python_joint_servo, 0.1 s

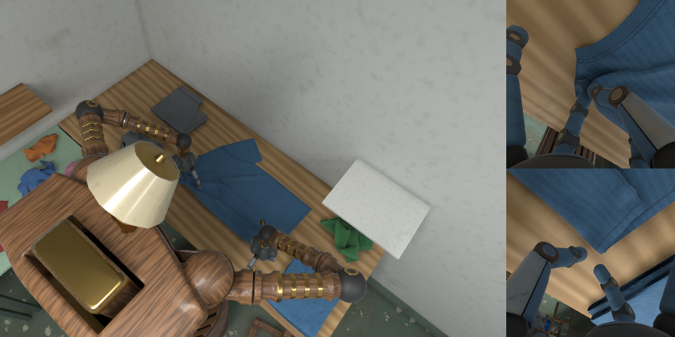R joints 53 90 -135 133 -124 58 -1, 414 -246 862, 0 0 -100, 0 -100 0, 22, tips 0 -21 179, 146 0 157, 0 21 179, -146 0 158. L joints 68 82 -122 117 -106 71 54, 475 345 862, -15 0 -99, 99 0 -15, 0, tips 0 6 180, 116 0 177, 0 -11 184, -116 0 177. Torso joints 432. Base. Camera -34 -431 2520, 41 27 -87, 63 -77 6
right.servo_j([0.934, 1.578, -2.362, 2.315, -2.170, 1.016, -0.014])
right.gripper.move(0.022)
right.move_thumb(0.000, -0.021, 0.179)
right.move_index(0.146, 0.000, 0.157)
right.move_middle(0.000, 0.021, 0.179)
right.move_ring(-0.146, 0.000, 0.158)
left.servo_j([1.180, 1.436, -2.136, 2.049, -1.854, 1.231, 0.945])
left.gripper.move(0.000)
left.move_thumb(0.000, 0.006, 0.180)
left.move_index(0.116, 0.000, 0.177)
left.move_middle(0.000, -0.011, 0.184)
left.move_ring(-0.116, 0.000, 0.177)
torso.move(0.432)
base.move(0.000, 0.000, 0.000)

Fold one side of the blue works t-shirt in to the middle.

left.servo_j([1.140, 1.424, -2.131, 1.989, -1.812, 1.248, 0.919])
left.move_thumb(0.000, -0.027, 0.155)
left.move_middle(0.000, 0.043, 0.140)
left.move_ring(-0.115, 0.000, 0.177)
